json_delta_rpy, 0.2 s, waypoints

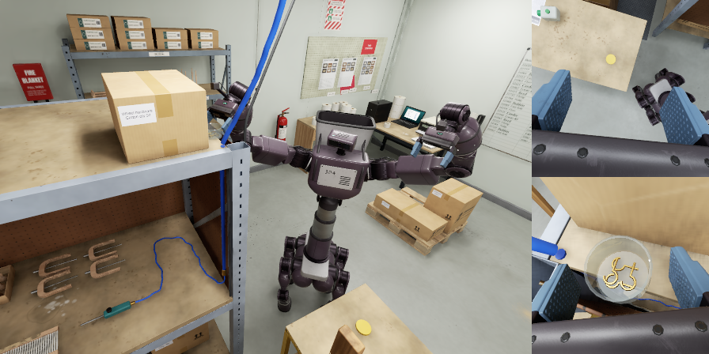R 605 -517 1735, 81 -29 -51, -34 -94 -1, 94. L 511 255 1692, 43 -29 -85, -66 -75 -8, 94. Camera 1471 -147 2113, -83 -16 -54, -23 97 6

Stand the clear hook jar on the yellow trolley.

{"right": {"position": {"x": 11.0, "y": -3.7, "z": -9.5}, "rotation": {"roll": -0.1, "pitch": -0.1, "yaw": 0.0}}, "left": {"position": {"x": -0.5, "y": 0.1, "z": 0.2}}}
